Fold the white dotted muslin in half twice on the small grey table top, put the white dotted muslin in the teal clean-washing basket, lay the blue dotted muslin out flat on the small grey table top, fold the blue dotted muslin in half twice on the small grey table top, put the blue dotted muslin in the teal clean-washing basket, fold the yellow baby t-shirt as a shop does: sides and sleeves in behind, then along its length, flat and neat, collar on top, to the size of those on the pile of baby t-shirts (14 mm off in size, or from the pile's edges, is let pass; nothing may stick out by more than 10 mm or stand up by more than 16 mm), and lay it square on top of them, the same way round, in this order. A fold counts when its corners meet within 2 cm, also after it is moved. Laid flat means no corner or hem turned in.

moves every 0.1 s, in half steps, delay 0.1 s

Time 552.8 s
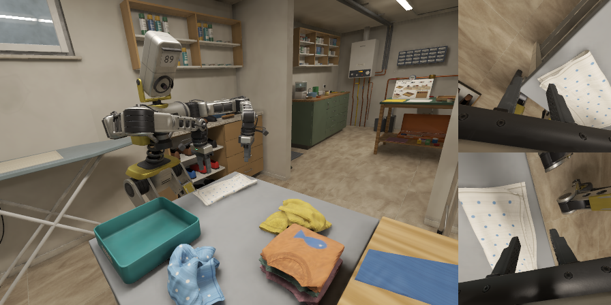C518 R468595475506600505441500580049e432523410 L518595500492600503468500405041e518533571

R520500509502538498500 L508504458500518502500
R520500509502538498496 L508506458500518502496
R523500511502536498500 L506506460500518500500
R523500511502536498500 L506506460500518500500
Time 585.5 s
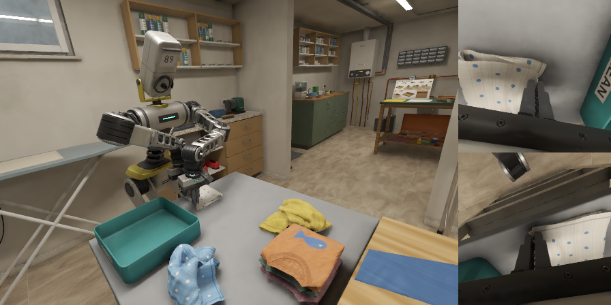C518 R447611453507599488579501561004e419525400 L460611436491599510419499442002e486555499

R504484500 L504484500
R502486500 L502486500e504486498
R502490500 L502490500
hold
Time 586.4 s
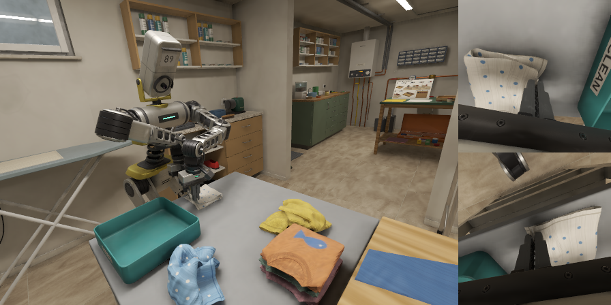C518 R448607454507599488579501561004e418523400 L461607436491599510419499442002e488553499

R510482506e506482508 L510482506
R512482507 L512482507
R514484507 L514482507
R516484507 L516484507
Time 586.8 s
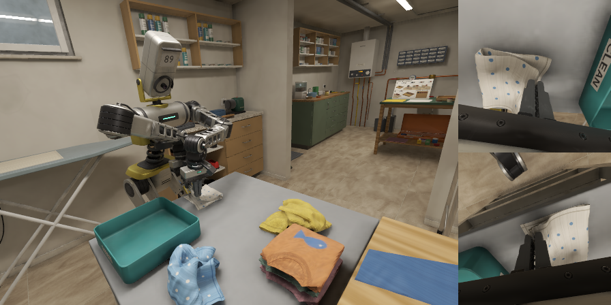C518 R451603455507599488579501561004e420519401 L464603437491599510419498441002e490551500

R516486509 L518486509
R518488509 L518488509
R518488509 L516488509
R514490507 L514490507
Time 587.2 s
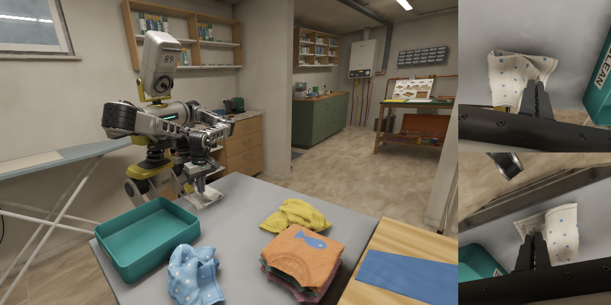C518 R455600457507599488579502561004e422518403 L468600439491599510419498442002e493550502

R510494506 L510494506
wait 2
R500500500 L500500500
hold
L502498500
R504496504 L504496504
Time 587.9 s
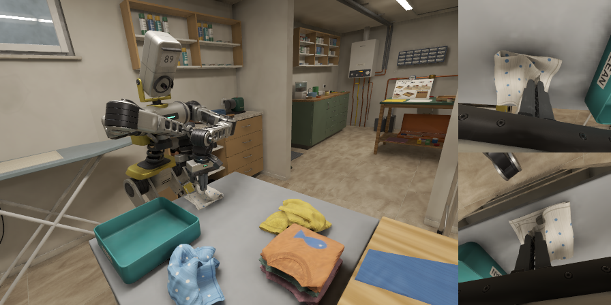C518 R456599458507599488579501561004e423518404 L469599440491599510419499442002e494550503

R510492508 L508492508
R517486513 L515486511502500500500
R519482515500498498500 L517482513
R521480517 L519480515
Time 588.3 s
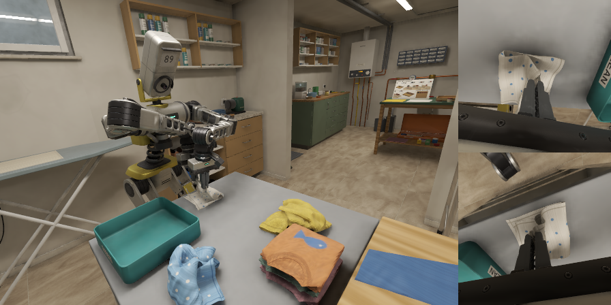C518 R458597460507599488579501561004e425516406 L471597441491599511419499442002e496548505

R523482517502500498500 L521480517500500498500
R521480519 L521480517
R521480519 L521480517
R521478519 L519478517502500500500
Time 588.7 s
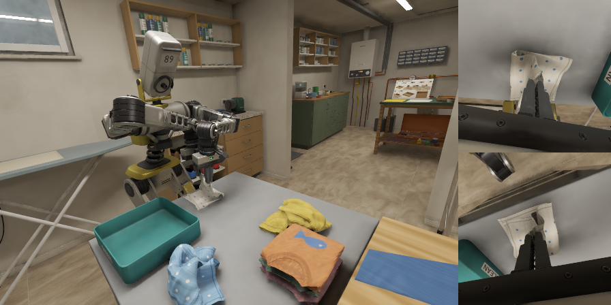C518 R463593463509599489579500561004e429515409 L475593445492599511419500442002e500547508

R517480515 L517480515e517474515
R502494502502500498500 L502494504502500498500e506470500
R489510488504500496500e483500485 L490508490504500496500e491484484
R481518481504498496500 L481518481504500494500e477500471
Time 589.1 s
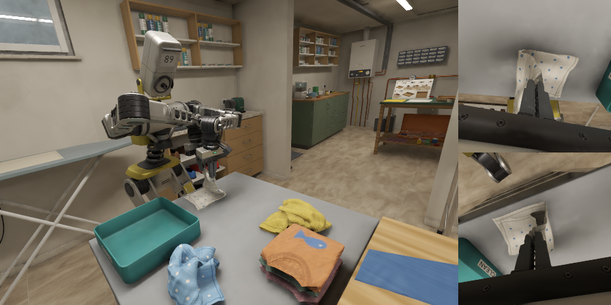C518 R465590465510599490579499561004e428514409 L477590447493599512419501442002e501542508

R481518481504498494500 L481520479504500494500e475502473
R481520483504500494500 L481522481504500494500
R481522483504500496500 L481520481
R481524483504498496500 L481524483502502496500
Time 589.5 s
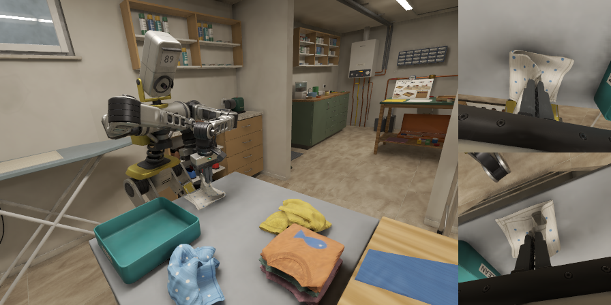C518 R461594461514599492578494562004e423516404 L473595443497599515419506442002e495543503

R483524485504498496500 L483524485504502494500
R483526485504500496500 L485524487504502494500
R485526487504500496500 L485526487504500494500
R485526489504500496500 L485528487504500496500
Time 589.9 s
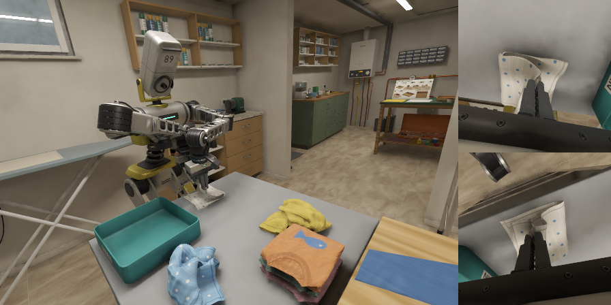C518 R457600458517598495578490562004e417520400 L470600439501598518418511443002e489545498

R485526487504500496500 L485528487502502496500
R485528487504498496500 L487528487502502496500
R487530487504498496500 L487528487502500496500
R489528488 L487528489502500496500
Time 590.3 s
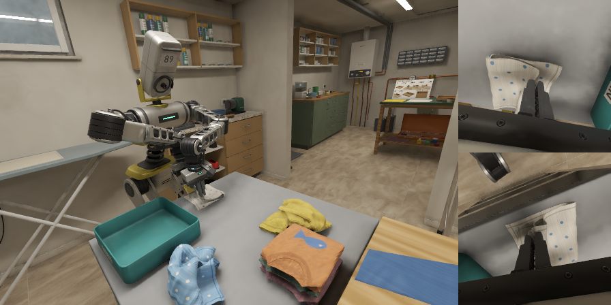C518 R454606455520598498577485563004e412525396 L467606437504598520419515444002e483547494

R489526488502500498500 L490526490
R492522490 L494520492502500498500
R494516494502500498500e492506496 L496514494e484516495
R498508498 Le492514498
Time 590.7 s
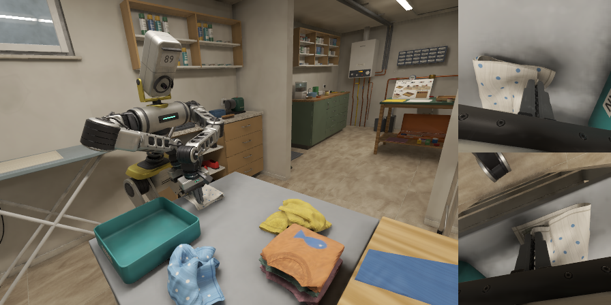C518 R452611453522598500576483562004e409528395 L465611435506598521419517444002e479550492

hold
hold
hold
R498500498496500504504 L498500500496500504510
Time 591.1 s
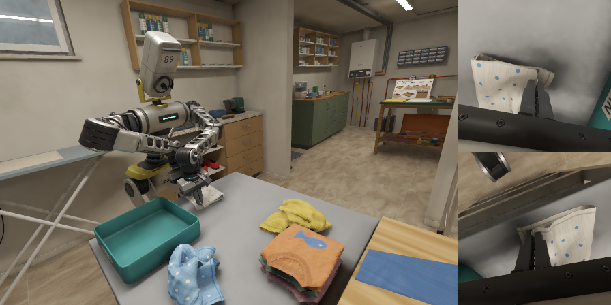C518 R452612453522598500576483562004e409528395 L465611435506598521419517444002e479551492

R496500498492502508512 L498498498494498508514
R496500496490502510500 L496498496493498512500
R494498496491502512511 L494498494491498512511
R492496494491502512500 L490498494490498510500
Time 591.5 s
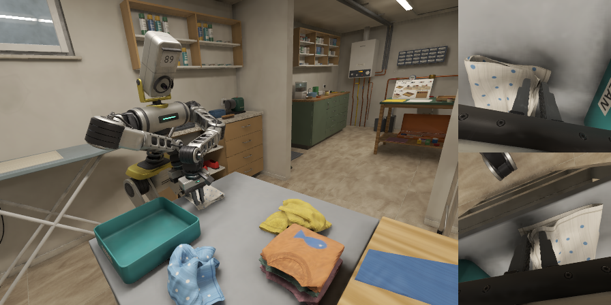C518 R451611452515599494578492562027e414527397 L464611434498599516419508442027e482552495

R490494492492502510511 L490496494492498510511
R490492492494502506500 L488492493494500508500
R490488490496500504506 L490486490496500506505
R492478492 L492478490
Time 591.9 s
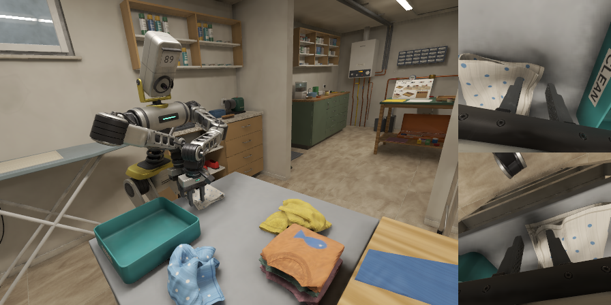C518 R449610450509599489579499561044e415525398 L461609432492599511419500442043e484552496

R492470492500500502503 L494470492500500500504
R496466494 L494466496
R498466498 L498466498
R500468500 L500468500
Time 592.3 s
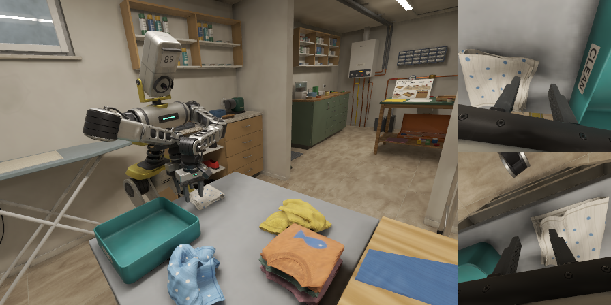C518 R448602449508599489579500562047e411520397 L460602431492599511419500442047e483549495

R500470500500500500503e492474502 L500468500500500500503
R500474500 L500474500
R500482500 L500482500
R500490500 L500490500
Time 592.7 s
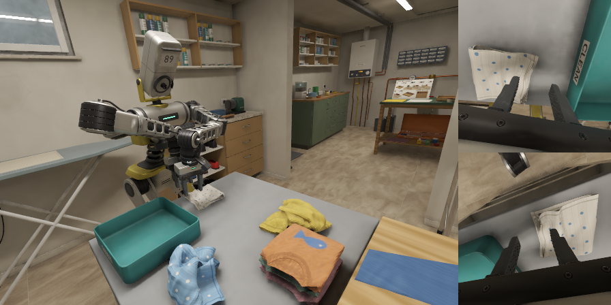C518 R448597449509599489579500562050e410516397 L460597431492599511419500442050e484547494

hold
hold
hold
R500502502500500500495 L512488495500496500500
R500502504500502500487 L526474493500490500500
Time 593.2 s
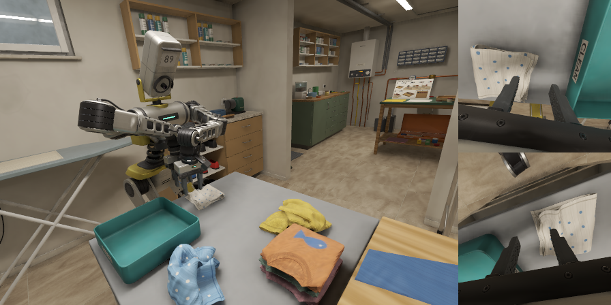C518 R448597450509599489579500561045e410516397 L461595431492599511420500441050e484546494

R500500506502502502500 L540462496500482500500
R502500506502504502493 L550458502500474500500
R506502508502504502500 L552460510500468500500
R506502508504506504494 L549466518500466502500e537480524
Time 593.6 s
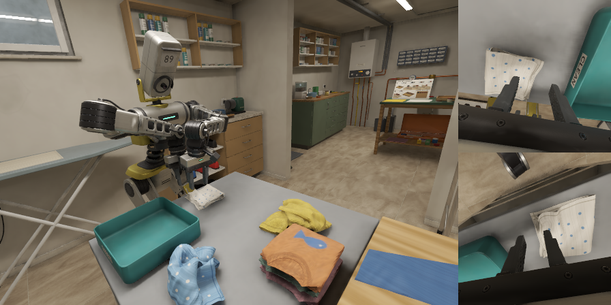C518 R448597451507599490580500560030e411516398 L469588431490599510429500429050e488542496

R508502508504510504500 L543472522502466502500e537480530
R508502506504512502496 L539478526502466502504
R510504504504516500500 L537484528502466502500
R510504504504518500496 L535486530502466502503
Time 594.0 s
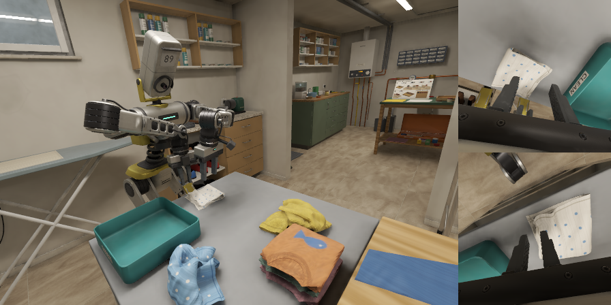C518 R450597452505600493584500554020e413517398 L479582436487599507449500414054e496539503

R510504504504518502500 L533488531502466504500
R510504502504520502497 L533488531500466504500
R510504502502520502500 L533488529500466504500
R508504504502518502500 L531490529502466504503
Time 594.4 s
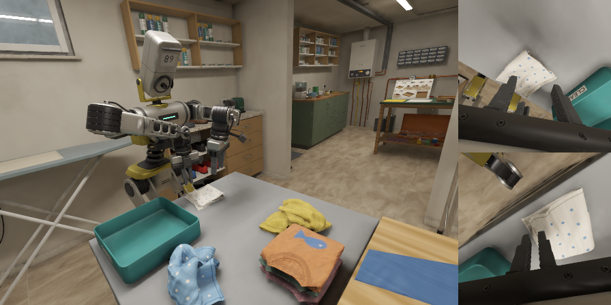C518 R452598452503600495591499540013e414519398 L486579442483598504473499404057e503540511

R508506504502518502500 L529492527502466504500
R508506502502516500497 L527492527502466504500
R506506502502514502500 L523492525500466504500
R504508502502514504500 L521494525500466506500e522502537
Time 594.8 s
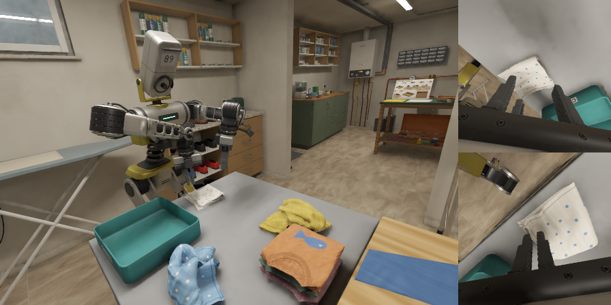C518 R454599453501600496596500529010e416520399 L492577448479598500499500400060e508542518

R504508502500512504500 L519494525500466506500
R504510502500512504500 L517494523498466504500
R502512502500510504500 L511494524498466504500
R502512500502510506503 L511494526498466506500
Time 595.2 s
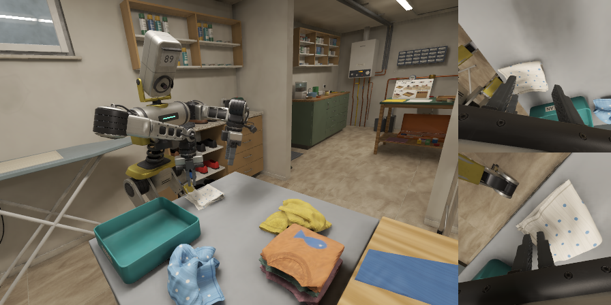C518 R455601454498600497598503520010e418521400 L496576453477597494524500403060e512543527

R502512502502510506503 L509496526498466506500
R504514502500510506495 L507498524498466506500
R502516502500508506500 L503496524496466506500
R502516500500508506500 L501498524496466506500
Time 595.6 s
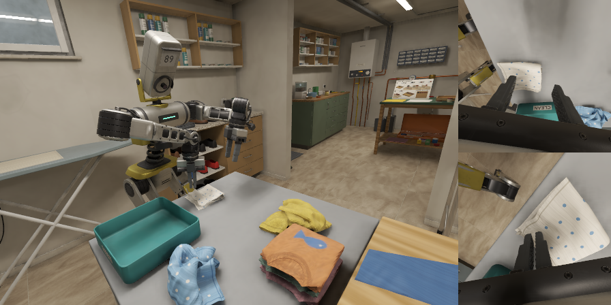C518 R455604454493600498599507512005e420524400 L498575458475596486548500413060e515546535

R502514500500506506500 L501498524496468504500
R502512500500506506500 L501500520498472504500
R500508500 L501500512498482504500
hold
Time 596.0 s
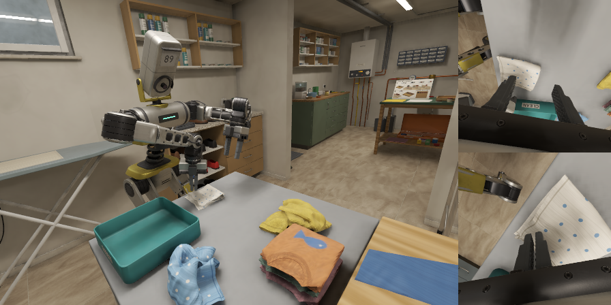C518 R456607454489599499599511508005e421525401 L498575463476595478567500426060e517548543

hold
hold
R500504500 L500500504500494500500
R500508500500502502500 L498500508498488502500
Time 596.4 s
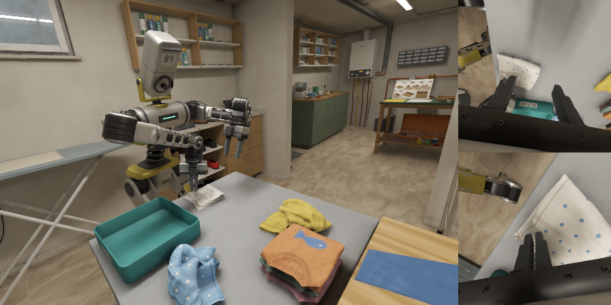C518 R455608454489599499599511508005e421526401 L498575463476594477569500428060e517548543

R500512500e506500504 L498500508498490502500
R500514500
R500514500
R500514500
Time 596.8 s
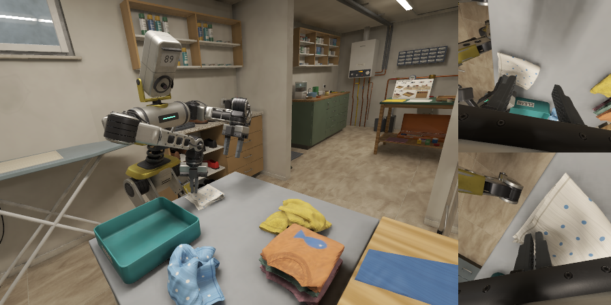C518 R455611454488599499599512507005e422527402 L498575464476594475572500431060e517549545

R502516500
R500516500500500500505
R496510500500500498500
R494502500500500494505
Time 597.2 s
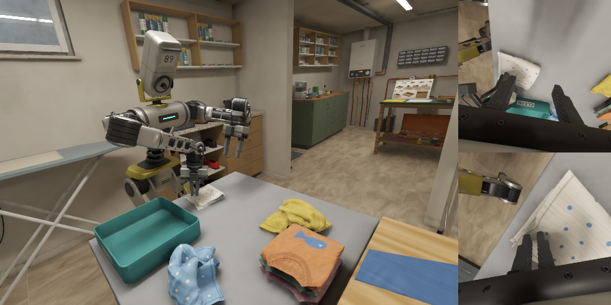C518 R455613454488599499599512507010e423528402 L498575464476594475572500431060e517549545

R492502500500500492500
R494502500502500494506
R492502498502500496500
R494502498500500496506
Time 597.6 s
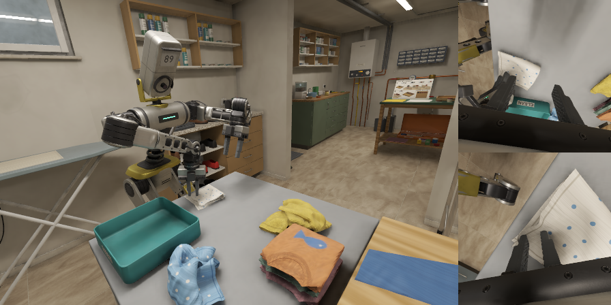C518 R454613454493600500600507507021e420528400 L498575464476594475572500431060e517549545

R492502498
R492502498500500498506
R492502498
R494502500500500498506
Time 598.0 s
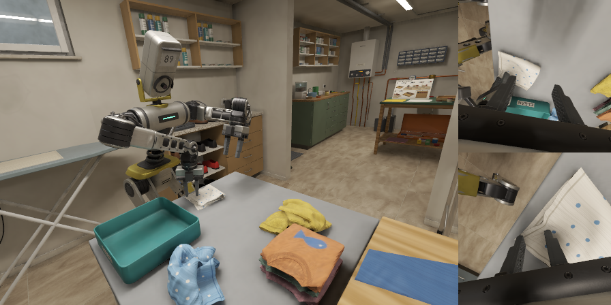C518 R452613454495600500600505507038e419528399 L498575464476594475572500431060e517549545

R492502500
R492500498500500500505
R492500498500500500500
R494500500
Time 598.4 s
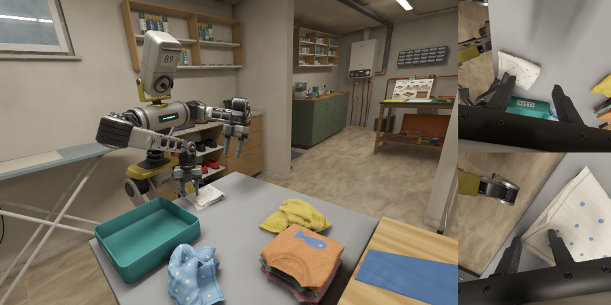C518 R451613454496600500600504507044e418528399 L498575464476594475572500431060e517549545

R496494500
R498486500
R500476500
R500468500
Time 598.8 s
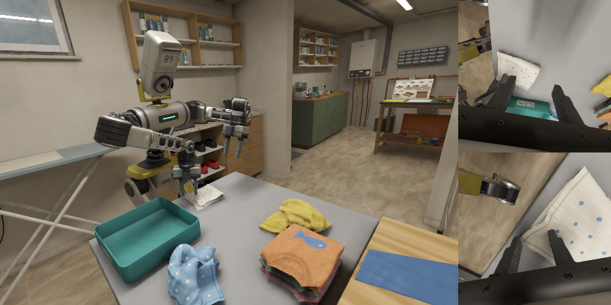C518 R450609454496600500600504507044e417526398 L498575464476594475572500431060e517549545

R500466500
R500468500
R502472500e494478500
R500480500e496482500 Le502492502
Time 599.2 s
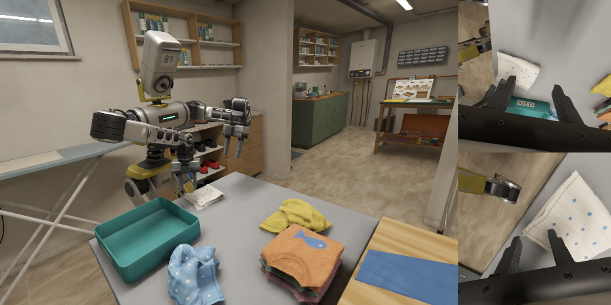C518 R450603454496600500600504507044e415522398 L498575464476594475572500431060e517549545

R500490500
hold
hold
R500500500
R500500500500500498503
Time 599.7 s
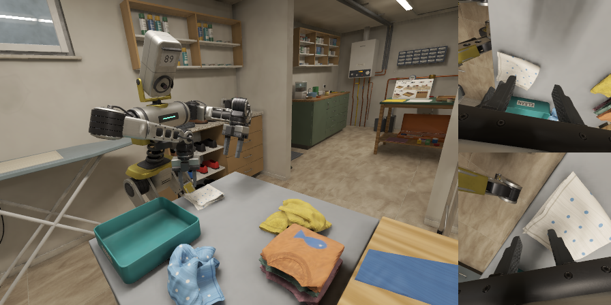C518 R450602454496600500600504507044e415521398 L498575464476594475572500431060e517548545

R498504500500502498500
R498510498500504496504
R496516496500504496500
R496520496500504494505
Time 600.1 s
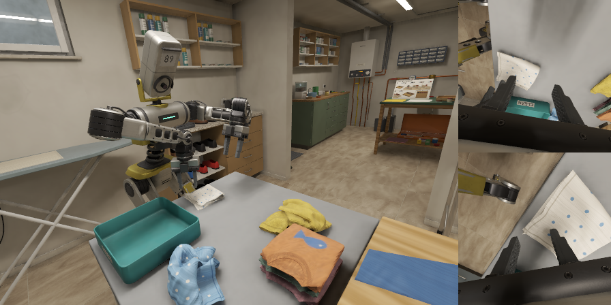C518 R450604453499600499600501505051e414522398 L498575464476594475572500431060e517548545

R496524498502506494500
R494524498502506494500
R494524496500506494500
R496524498500504494500
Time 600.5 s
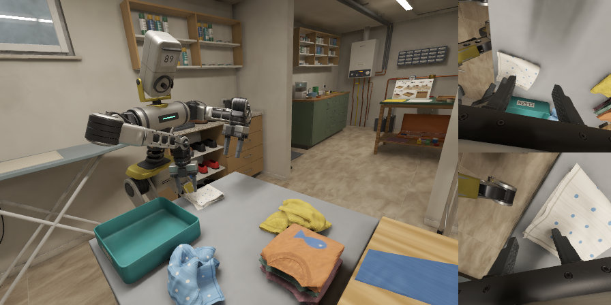C518 R449609453503600500600497501056e412526396 L498575464476594475572500431060e517548545

R498522500
R500522500500500500503
R502518498
R500514500500500500494
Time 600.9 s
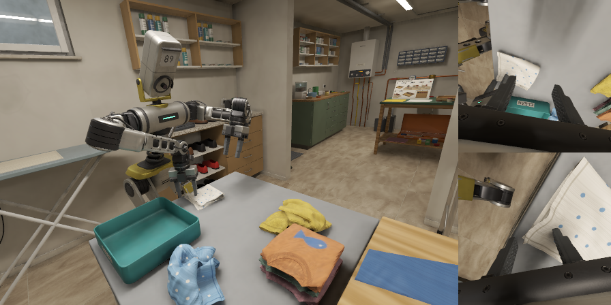C518 R449614452504600500600496500059e413529396 L498575464476594475572500431060e517548545

R502508500
R502506500500500500495
R504506500500500500492
R504506500500500500490
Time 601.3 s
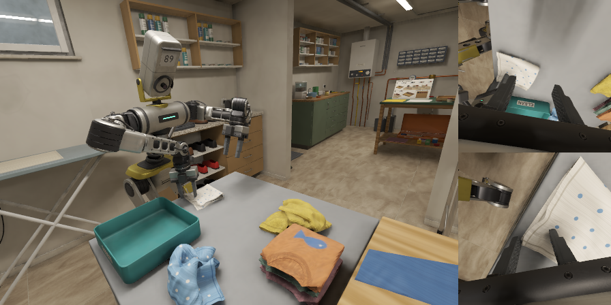C518 R450614452506600500600494500044e413529396 L498575464476594475572500431060e517548545

R504506500500500500497e508498506
R504506500500500502497
R504506500500500502500
R506506500500500500491
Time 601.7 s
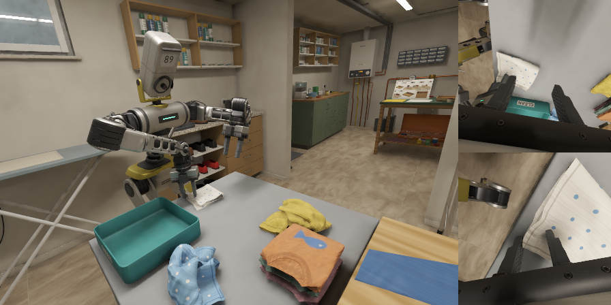C518 R451614453507600500600493500035e414528397 L498575464476594475572500431060e517548545

R506506500
R504506500500500500497
R506506498500500498500
R506506498500500498493
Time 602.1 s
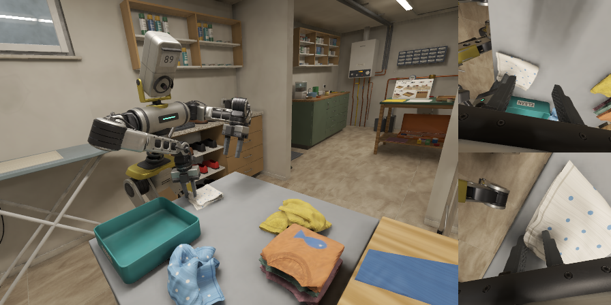C518 R453614453509600500600491500019e414529397 L498575464476594475572500431060e517548545

R506506500500500498500
R504506500500500498495
R506506500500500498500
R504506500500500500495
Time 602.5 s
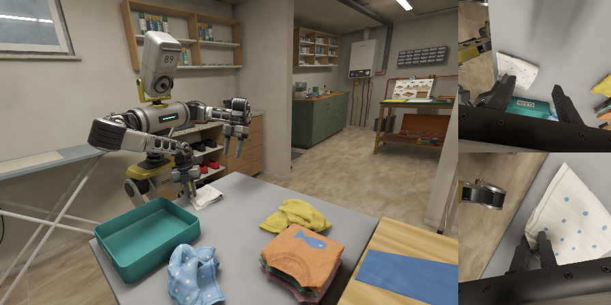C518 R454614453510599500599490500015e414529397 L498575464476594475572500431060e517548545

R506506500
R506506500500500500496
R506506500
R504506500
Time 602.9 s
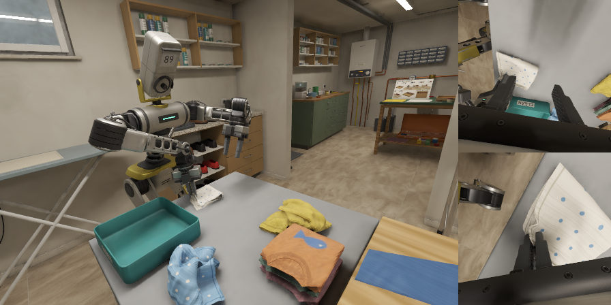C518 R455614452511599500599489500006e414529397 L498575464476594475572500431060e517548545

R504506500
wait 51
R502504500
R502500500
R504494500
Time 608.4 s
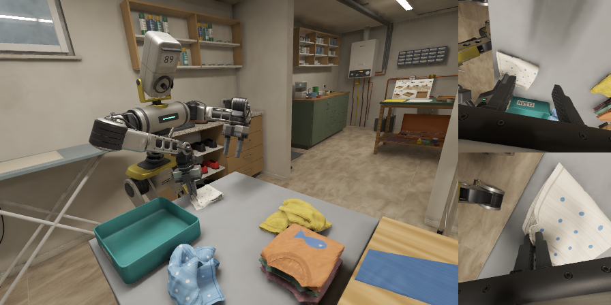C518 R455614452511599500599489500005e414529397 L498575464476594475572500431060e517548545

R504486500
R506482500
R506480500
R504478500
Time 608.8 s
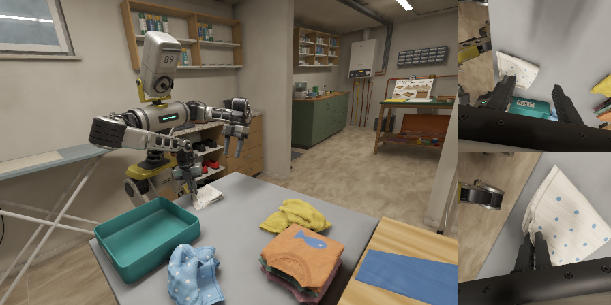C518 R456610452511599500599489500005e414527397 L498575464476594475572500431060e517548545

R504478500
R504482500
R504488500
R502492500
